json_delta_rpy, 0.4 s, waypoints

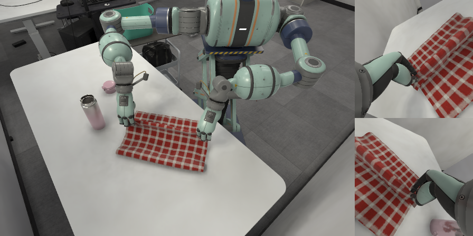R 412 -486 77, -13 1 -99, 99 -7 -13, 0, tips 16 46 121, 22 57 125, 4 54 124, -12 52 122. L 492 -196 73, -13 7 -99, -88 46 14, 0, tips 16 -44 123, 21 -57 127, 4 -51 125, -12 -47 122. Camera 960 -335 740, -64 5 -77, 5 100 2

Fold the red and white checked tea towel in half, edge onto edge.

{"right": {"position": {"x": -0.1, "y": -0.3, "z": 0.6}, "thumb": {"thumb_x": 1.9, "thumb_y": 12.9, "thumb_z": -5.8}, "index": {"index_x": -1.4, "index_y": -13.2, "index_z": -5.2}, "middle": {"middle_x": 0.4, "middle_y": -3.6, "middle_z": -1.7}, "ring": {"ring_x": 0.0, "ring_y": -0.1, "ring_z": 0.0}}, "left": {"position": {"x": 0.4, "y": 0.2, "z": 0.1}, "thumb": {"thumb_x": 0.1, "thumb_y": -8.5, "thumb_z": -3.3}, "index": {"index_x": -1.0, "index_y": 9.9, "index_z": -3.3}, "middle": {"middle_x": 0.8, "middle_y": 1.9, "middle_z": -1.2}, "ring": {"ring_x": 0.0, "ring_y": 0.1, "ring_z": 0.0}}}
